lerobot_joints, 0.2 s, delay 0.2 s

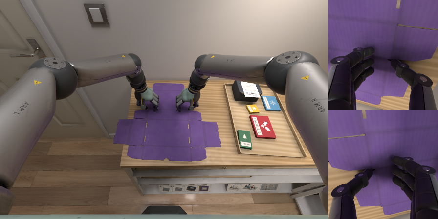R joints 86 13 -123 57 -49 18 54, 659 -110 824, 5 18 -98, 3 98 18, 37, tips 0 -30 145, 23 25 147, 0 25 147, -23 25 147. L joints 83 9 -117 50 -52 18 47, 665 77 823, 5 -20 -98, 3 98 -20, 31, tips 0 24 145, 23 -25 146, 0 -25 146, -23 -25 146. Torso joints 786. Base. Head 0 53. Camera 130 0 1504, 60 0 -80, 0 -100 0
{"right_j1.pos": 86.3, "right_j2.pos": 13.2, "right_j3.pos": -122.7, "right_j4.pos": 57.3, "right_j5.pos": -48.5, "right_j6.pos": 18.4, "right_j7.pos": 53.9, "right_grip.pos": 29, "right_thumb_x.pos": 0.0, "right_thumb_y.pos": -29.7, "right_thumb_z.pos": 145.3, "right_index_x.pos": 23.0, "right_index_y.pos": 25.1, "right_index_z.pos": 146.8, "right_middle_x.pos": 0.0, "right_middle_y.pos": 25.1, "right_middle_z.pos": 146.8, "right_ring_x.pos": -23.0, "right_ring_y.pos": 25.1, "right_ring_z.pos": 146.8, "left_j1.pos": 83.0, "left_j2.pos": 9.1, "left_j3.pos": -117.3, "left_j4.pos": 50.3, "left_j5.pos": -52.3, "left_j6.pos": 17.8, "left_j7.pos": 47.0, "left_grip.pos": 24, "left_thumb_x.pos": 0.0, "left_thumb_y.pos": 23.6, "left_thumb_z.pos": 144.7, "left_index_x.pos": 23.0, "left_index_y.pos": -24.8, "left_index_z.pos": 146.4, "left_middle_x.pos": 0.0, "left_middle_y.pos": -24.8, "left_middle_z.pos": 146.4, "left_ring_x.pos": -23.0, "left_ring_y.pos": -24.8, "left_ring_z.pos": 146.4, "t1.pos": 785.9, "forward.pos": 0.0, "left.pos": 0.0, "turn_left.pos": 0.0, "pan.pos": 0.0, "tilt.pos": 52.7}

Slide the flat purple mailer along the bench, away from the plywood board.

{"right_j1.pos": 86.4, "right_j2.pos": 13.0, "right_j3.pos": -121.4, "right_j4.pos": 59.2, "right_j5.pos": -48.9, "right_j6.pos": 17.2, "right_j7.pos": 55.3, "right_grip.pos": 24, "right_thumb_x.pos": 0.0, "right_thumb_y.pos": -22.7, "right_thumb_z.pos": 144.3, "right_index_x.pos": 23.0, "right_index_y.pos": 25.2, "right_index_z.pos": 146.8, "right_middle_x.pos": 0.0, "right_middle_y.pos": 25.2, "right_middle_z.pos": 146.8, "right_ring_x.pos": -23.0, "right_ring_y.pos": 25.2, "right_ring_z.pos": 146.8, "left_j1.pos": 84.7, "left_j2.pos": 13.3, "left_j3.pos": -118.6, "left_j4.pos": 55.6, "left_j5.pos": -51.0, "left_j6.pos": 17.8, "left_j7.pos": 47.8, "left_grip.pos": 30, "left_thumb_x.pos": 0.0, "left_thumb_y.pos": 30.4, "left_thumb_z.pos": 146.0, "left_index_x.pos": 23.0, "left_index_y.pos": -24.6, "left_index_z.pos": 146.8, "left_middle_x.pos": 0.0, "left_middle_y.pos": -24.6, "left_middle_z.pos": 146.8, "left_ring_x.pos": -23.0, "left_ring_y.pos": -24.6, "left_ring_z.pos": 146.8, "t1.pos": 786.5, "forward.pos": 0.0, "left.pos": 0.0, "turn_left.pos": 0.0, "pan.pos": 0.2, "tilt.pos": 52.7}
